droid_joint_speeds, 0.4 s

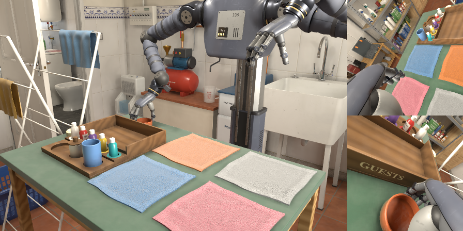R joints -15 71 -47 125 -13 -61 104, 294 -344 33, 0 0 -100, 92 -39 0, 77, tips 15 3 125, 21 94 126, 3 94 125, -13 90 122, -28 91 109. L joints 4 77 15 136 92 -76 5, 380 280 382, 0 0 -100, -77 64 0, 96, tips 15 12 123, 21 -106 124, 4 -106 125, -13 -107 122, -28 -104 102. Torso joints 872. Base. Camera 1237 634 507, -73 -61 -32, -64 77 -1

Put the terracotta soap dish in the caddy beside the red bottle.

[0.02, 0.24, 0.10, 0.28, 0.21, -0.11, -0.01, 0.35, 0.000, 0.000, 0.000, 0.000, 0.000, 0.000, 0.000, 0.000, 0.000, 0.000, 0.000, 0.000, 0.000, 0.000, 0.000, 0.00, 0.00, -0.01, 0.00, 0.00, 0.00, 0.00, 0.00, 0.000, 0.000, 0.000, 0.000, 0.000, 0.000, 0.000, 0.000, 0.000, 0.000, 0.000, 0.000, 0.000, 0.000, 0.000, 0.000, 0.000, 0.000, 0.000]
